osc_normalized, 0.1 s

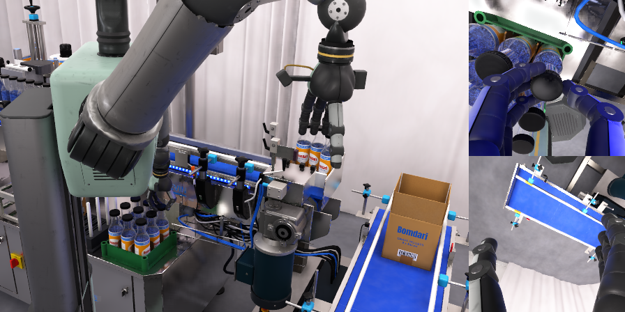R 446 -190 839, 0 0 -100, 0 100 0, 126, tips 0 -75 145, 23 74 147, 0 74 147, -23 74 147. L 89 690 198, -1 8 -100, 95 -30 -4, 34, tips 0 26 144, 23 -11 147, 0 -25 146, -23 -13 146. Base. Camera 201 -945 1146, 10 91 -40, 100 -9 4

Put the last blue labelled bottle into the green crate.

[0.000, 0.000, 0.000, 0.000, 0.000, 0.000, -1.00, 0.000, 0.000, 0.000, 0.000, 0.000, 0.000, 0.000, 0.000, 0.000, 0.000, 0.000, 0.000, 0.000, 0.000, 0.000, 0.000, 0.000, 0.000, 0.66, 0.000, 0.079, 0.019, 0.000, -0.047, 0.016, 0.000, -0.053, 0.013, 0.000, -0.044, 0.016, 0.000, 0.000, 0.000]
